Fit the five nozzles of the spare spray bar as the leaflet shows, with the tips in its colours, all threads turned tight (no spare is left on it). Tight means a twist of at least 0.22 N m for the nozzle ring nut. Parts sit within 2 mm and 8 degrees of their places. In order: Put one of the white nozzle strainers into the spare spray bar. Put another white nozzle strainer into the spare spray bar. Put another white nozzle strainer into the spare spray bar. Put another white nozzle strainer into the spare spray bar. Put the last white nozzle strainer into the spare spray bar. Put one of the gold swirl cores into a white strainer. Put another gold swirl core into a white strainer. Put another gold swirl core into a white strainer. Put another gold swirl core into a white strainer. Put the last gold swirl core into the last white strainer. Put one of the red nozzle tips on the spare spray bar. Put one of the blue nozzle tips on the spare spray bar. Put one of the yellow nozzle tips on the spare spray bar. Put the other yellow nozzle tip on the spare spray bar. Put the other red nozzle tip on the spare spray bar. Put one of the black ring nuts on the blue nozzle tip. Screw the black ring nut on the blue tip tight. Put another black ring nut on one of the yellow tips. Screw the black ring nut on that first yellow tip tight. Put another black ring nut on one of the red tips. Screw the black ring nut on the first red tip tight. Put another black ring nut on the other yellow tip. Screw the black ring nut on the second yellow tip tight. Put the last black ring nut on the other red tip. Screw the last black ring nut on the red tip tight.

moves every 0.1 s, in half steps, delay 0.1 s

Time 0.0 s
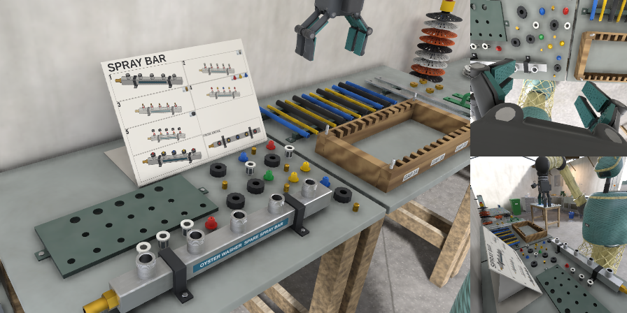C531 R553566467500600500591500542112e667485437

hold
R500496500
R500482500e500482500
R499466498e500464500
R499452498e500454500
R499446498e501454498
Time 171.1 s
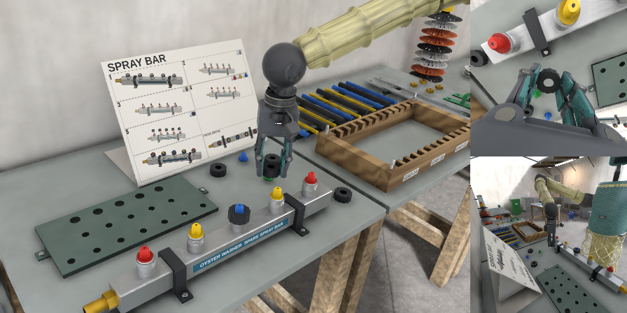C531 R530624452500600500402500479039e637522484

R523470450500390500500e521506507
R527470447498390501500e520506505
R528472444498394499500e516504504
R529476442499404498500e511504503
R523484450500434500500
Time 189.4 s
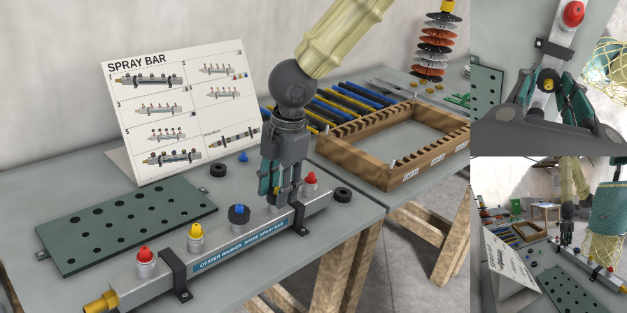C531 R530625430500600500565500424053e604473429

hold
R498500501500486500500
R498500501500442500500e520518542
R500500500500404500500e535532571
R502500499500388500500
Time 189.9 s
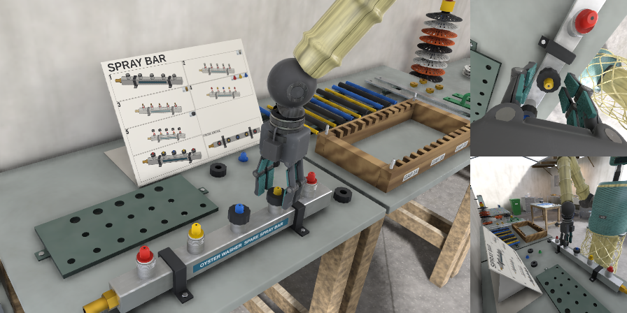C531 R530625430500600500589500455054e608477438

R502500499500388500500e539546580
R499500498500386500500
R500500500498386501500e535554573
R500500500498386501500e532556568
R498500501500388500500e527554561
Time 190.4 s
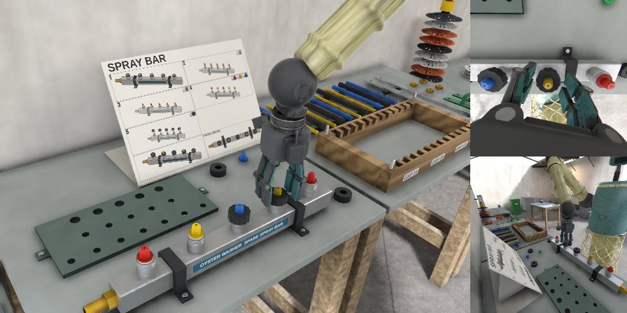C531 R530625430500600500582500557054e617490457

R498500499500388500500
R499502498500386500500e522552548
R499502498498390501500
R500500500498392501500e517546539
R499498498500392500500e516542535
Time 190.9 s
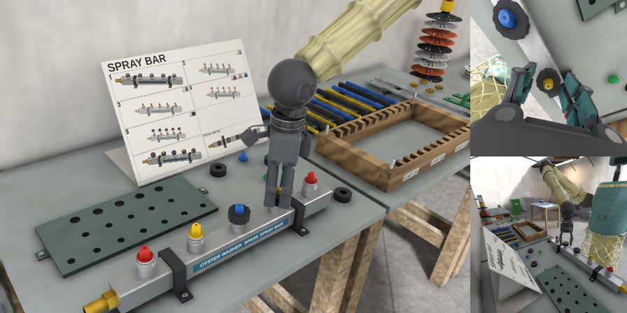C531 R530625430500600500492500600054e623503470

R499500498500392500500
R500502500500392500500e512540528
R500500500500392500500
R499500498498394501500e510536522
R499500498498396501500e510536520
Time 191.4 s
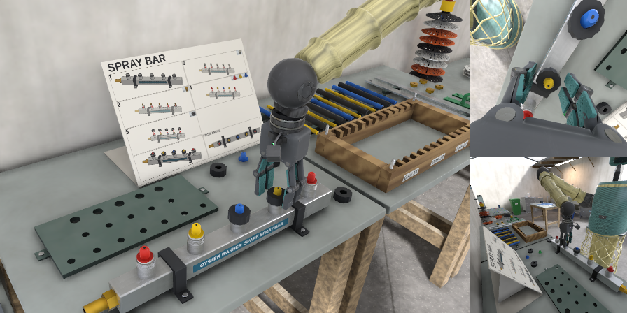C531 R530625429500600500411500546054e626514477

R500500500500396500500e510534520
R500500500500398500500
R499500498500396500500e507530517
R499500498500396500500
R500500500498414501474e508524512
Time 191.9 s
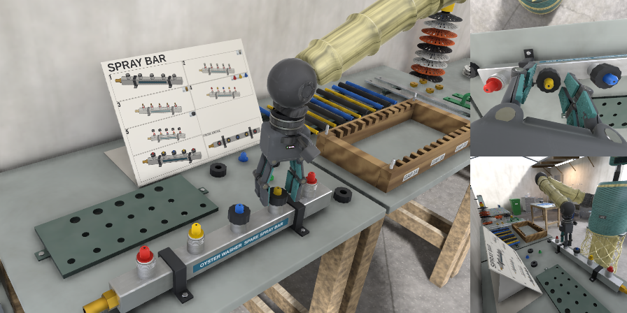C531 R530625429500600500412500452054e628522481

R500500500498454501500
hold
hold
R499500498502516499500
R499500498502556499500e496486493
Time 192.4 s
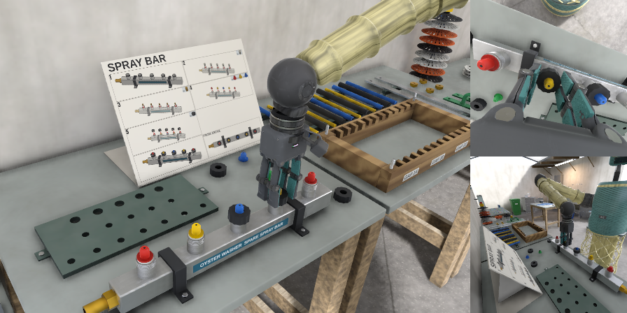C531 R530625430500600500421500438039e628523482

R499500498500590500500
R499500498500604500500e494472487
R499500498502604499500
R499500498502604499500e491470484
R499500498500604500500
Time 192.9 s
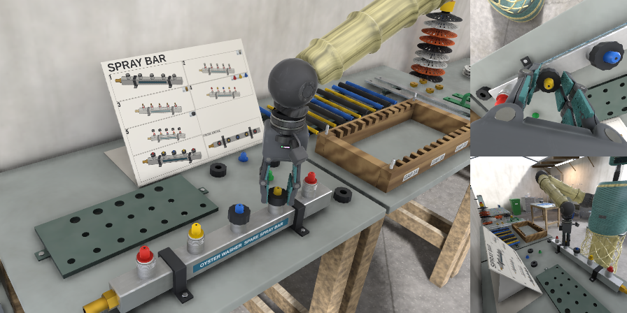C531 R530625430500600500403500525039e627516478

R500500500500604500500e493470481
R500500500500604500500
R499500498499604498500e490466478
R499500498499608498500
R500500500499608498500e486462471
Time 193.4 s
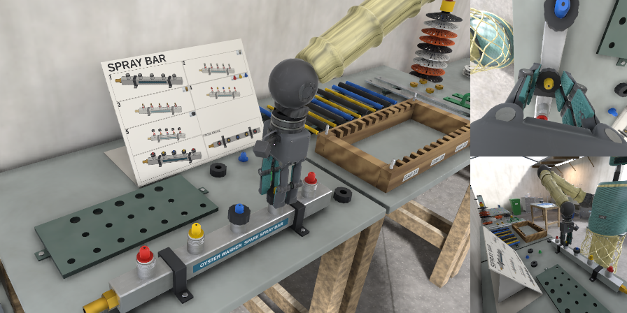C531 R530626430500600500468500595039e624506472

R500500500499608498500e486462471
R500500500500608500500e482460466
R500500500502610499500e480456460
R500500500501612498500
R500500500499614498500e475448447
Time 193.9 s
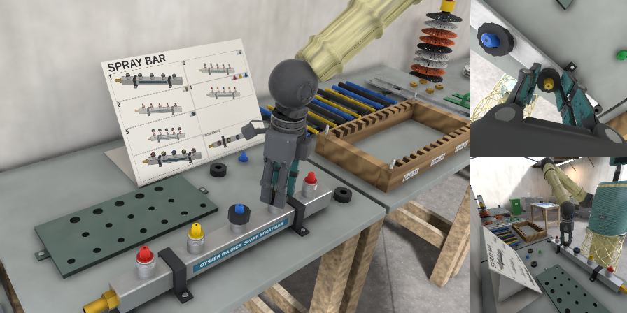C531 R530626429500600500565500576039e619495462

R500500500502612499500e472448444
R500500500502614499500
R500500500501618498500e465446429
R500500500501612498500
R500498500501598498500e467458433
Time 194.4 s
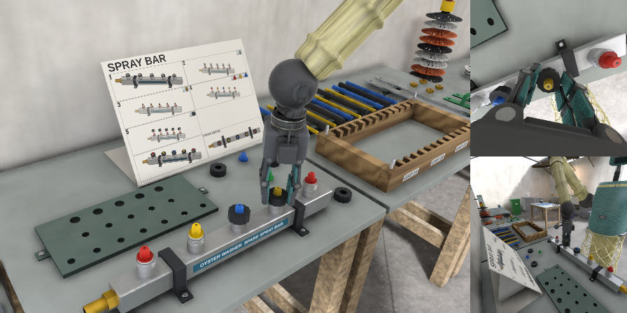C531 R530626429500600499598500481040e611481445

R500498500501572498500
R500498500502536499500
hold
hold
R500498500500506500514
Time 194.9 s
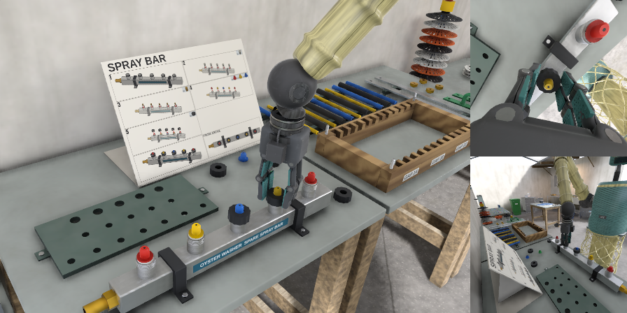C531 R530626430500600500588500453040e608477439

hold
hold
hold
R500498500
R500482500
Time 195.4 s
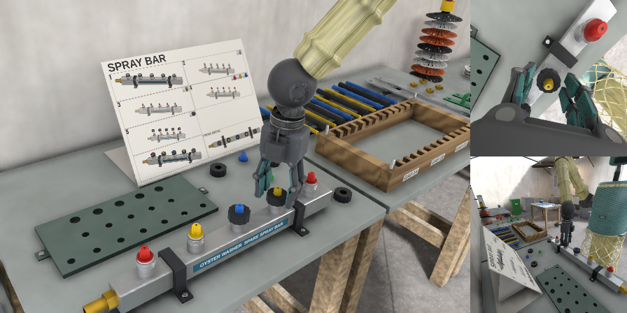C531 R530625430500600500587500451054e608477438

R502466499
R507454504500490500500e542488509
R518454512500478500504e557494526
R537460529500458500500e578502547
R558470544500438500500e597516564
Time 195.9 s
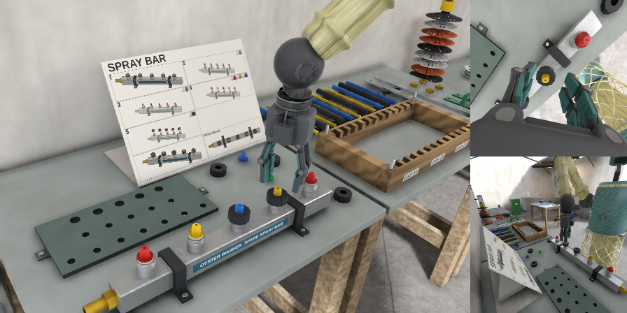C531 R534615433500600500594500467059e621475443

R573484552498420501500e611534579
R581494558500406500500e619548585
R581506558500400500500e616560582
R578516557499398498500e610568575
R575528554499400498500e599574566
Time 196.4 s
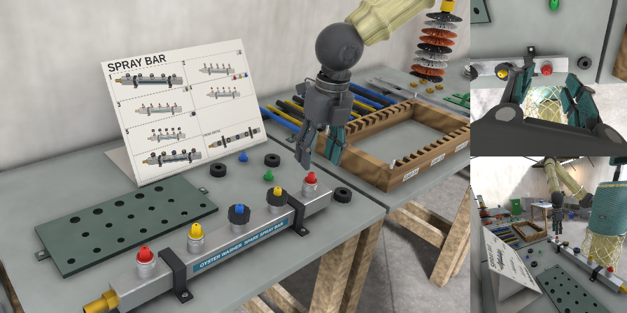C531 R555614448499600500587501550058e653488465

R571536553502400499500e595576558
R568550549502404499500e582576550
R562562545500408500500e568574543
R547570533499422498500e543564536
R531568522502438499500e518552526
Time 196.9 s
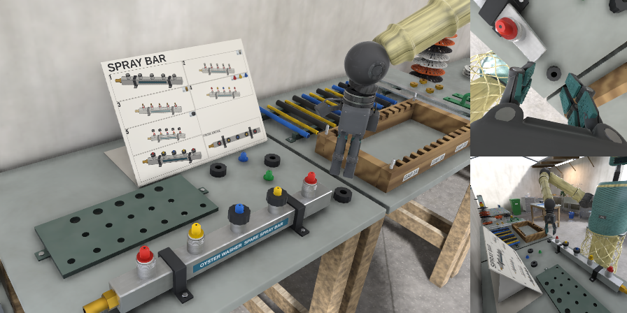C531 R572628461500600499519501598058e674509478

R515556510502460499500e501534518
R505536503502482499500
R502518499502494499500
hold
hold
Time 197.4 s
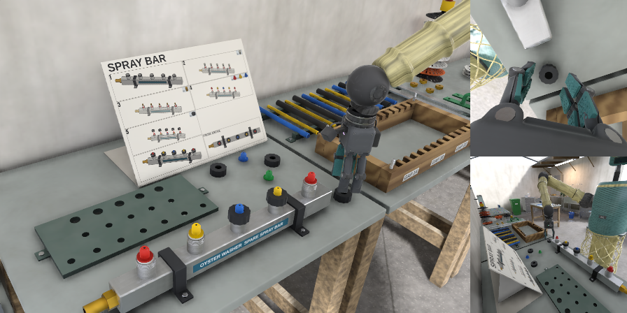C531 R574637462500600500499500600058e673514480

hold
hold
hold
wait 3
R500516500
R501532502
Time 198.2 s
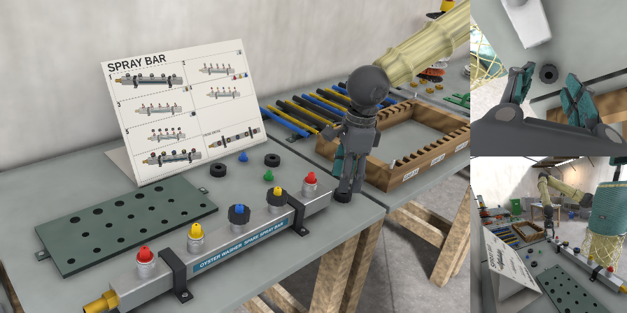C531 R574638462500600500499500600058e673514481

R501538502
R500534500e488518510
R501524498e492516508
R499514498500500500470e495508505
Re496502501
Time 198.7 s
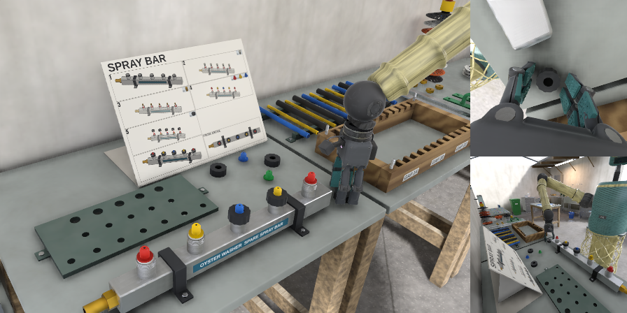C531 R575646463500600500499500600058e669517483

hold
hold
R502498499500498500500
R499482498500490500500
R497466497500476500500
